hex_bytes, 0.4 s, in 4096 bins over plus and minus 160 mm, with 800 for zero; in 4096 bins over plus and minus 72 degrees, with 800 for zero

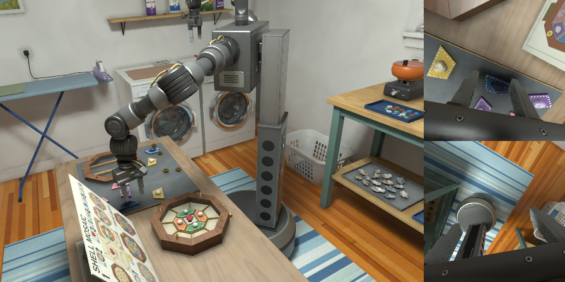R -114 307 2003, 0 100 0, 37 0 93, 110. L -320 684 926, 0 100 0, -79 0 -61, 50. Base. Camera 763, -2 46 89, 100 5 0

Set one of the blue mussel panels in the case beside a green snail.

8008008008008008000006638B78568077FE8FD8B3800800800
